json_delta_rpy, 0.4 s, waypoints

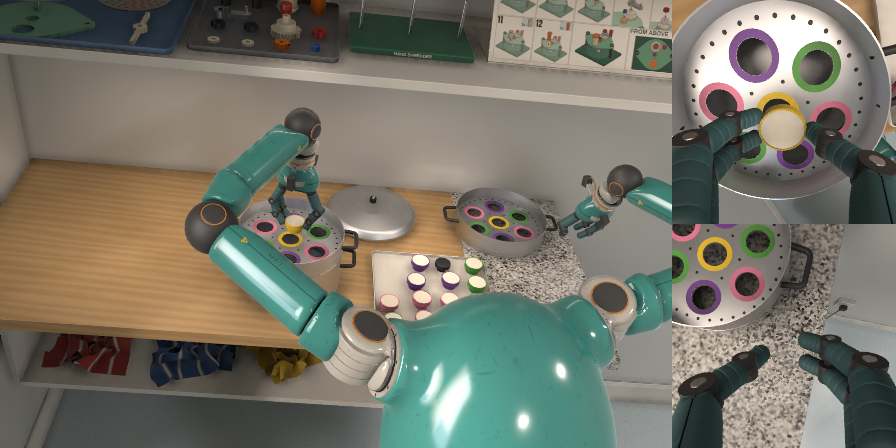R 462 -441 111, 42 -2 -91, 0 -100 2, 26, tips 0 -22 146, 12 21 147, -12 21 147. L 520 239 173, 0 -1 -100, -65 -76 1, 37, tips 0 27 146, 12 -27 146, -12 -27 147. Base. Camera -638 556 1097, 75 -26 -61, -26 -96 10

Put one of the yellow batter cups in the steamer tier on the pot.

{"right": {"position": {"x": 0.2, "y": -0.1, "z": -0.2}, "thumb": {"thumb_x": 0.0, "thumb_y": -0.1, "thumb_z": 0.0}, "index": {"index_x": 0.0, "index_y": 0.1, "index_z": -0.1}, "middle": {"middle_x": 0.0, "middle_y": 0.1, "middle_z": -0.1}}, "left": {"position": {"x": -0.1, "y": 1.5, "z": -17.6}, "rotation": {"roll": 0.5, "pitch": 0.2, "yaw": 0.0}, "grip": 0.18, "thumb": {"thumb_x": 0.0, "thumb_y": -6.2, "thumb_z": -2.2}, "index": {"index_x": 0.0, "index_y": 5.0, "index_z": -0.8}, "middle": {"middle_x": 0.0, "middle_y": 5.2, "middle_z": -0.9}}, "base": {"forward": 0.0, "left": 0.3, "turn_left": 0.0}}
